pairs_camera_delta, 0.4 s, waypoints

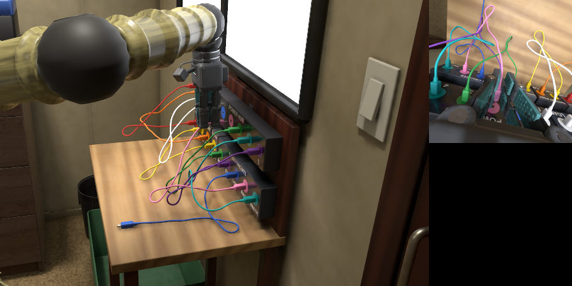R -16 -59 1127, 2 91 42, -31 -39 87, 12. Camera 1366, 4 -91 -41

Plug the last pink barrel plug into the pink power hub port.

position x=+3 y=+0 z=+0 rotation rx=+0.1 ry=+0.0 rz=-0.1 grip=-12
